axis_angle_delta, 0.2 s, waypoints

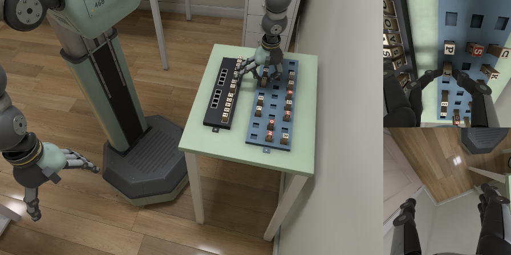R 391 -467 232, 0 0 -100, 0 100 0, 126, tips 0 -75 145, 23 74 147, 0 74 147, -23 74 147. L 526 259 40, 0 0 -100, 93 36 0, 17, tips 0 18 144, 23 -101 130, 0 -16 145, -23 -102 130. Base. Camera 811 -484 803, -40 44 -81, 80 59 -7

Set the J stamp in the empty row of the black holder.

right position: 0.0 0.0 0.0
left position: 0.0 0.0 -0.1; gripper: 1.5; thumb: 0.0 -0.2 0.1; index: 0.0 -0.1 -0.1; middle: 0.0 0.0 0.1; ring: 0.0 -0.2 -0.1
base: 0.0 0.0 0.0
